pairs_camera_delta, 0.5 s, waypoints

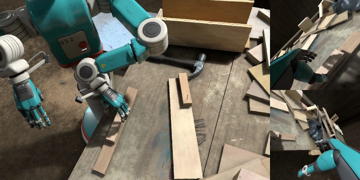R -221 50 575, 12 55 82, 37 74 -55, 63, tips 10 -8 81, 14 69 82, 3 70 83, -8 70 80, -19 69 68. L -60 78 715, 6 75 66, -87 -29 40, 48, tips 10 -2 82, 14 -59 83, 3 -60 83, -9 -60 80, -18 -61 71. Camera 690, -12 -55 -82

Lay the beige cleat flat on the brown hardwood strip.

R: position x=+0 y=+0 z=+0 rotation rx=-0.1 ry=+0.0 rz=+0.0 | L: position x=-1 y=-56 z=-32 rotation rx=+0.0 ry=+0.1 rz=+0.0 grip=+1 thumb thumb_x=+0 thumb_y=+0 thumb_z=+0 index index_x=+0 index_y=+0 index_z=+0 middle middle_x=+0 middle_y=+0 middle_z=+0 ring ring_x=+0 ring_y=+0 ring_z=+0 little little_x=+0 little_y=+0 little_z=+0
